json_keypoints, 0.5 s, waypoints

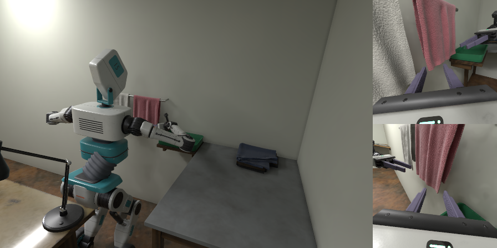R 535 -141 122, 61 73 -31, 77 -64 0, 56. L 534 146 107, 66 -74 -14, -74 -67 0, 56. Base. Camera -1054 -901 751, 90 29 -32, 33 -94 6
{"right": {"points": [461.8, -229.0, 158.8, 505.7, -117.0, 121.8, 564.1, -165.5, 122.0]}, "left": {"points": [454.6, 234.5, 123.4, 506.2, 120.9, 106.9, 562.4, 171.7, 106.9]}, "base": [0.0, 0.0, 0.000]}

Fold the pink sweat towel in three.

{"right": {"points": [501.7, -184.9, 137.4, 545.7, -73.0, 100.3, 604.0, -121.5, 100.5]}, "left": {"points": [494.7, 201.0, 109.6, 543.3, 84.7, 93.1, 605.4, 140.8, 93.1]}}
